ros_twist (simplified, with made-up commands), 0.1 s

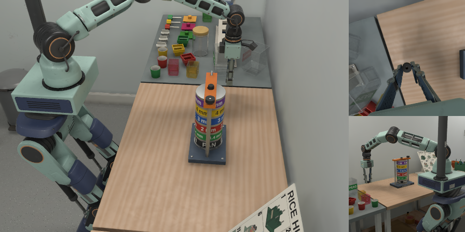R 623 276 89, 0 1 -100, 3 -100 -1, 28. Base. Camera 568 -1011 934, -11 76 -64, 99 12 -2

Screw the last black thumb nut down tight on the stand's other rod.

twist: {linear: {x: -0.044, y: -0.164, z: 0.171}, angular: {x: -0.01, y: 0.00, z: 0.63}}
gripper: {position: 0.000}
cmd_vel: {linear: {x: 0.000, y: 0.000}, angular: {z: 0.00}}
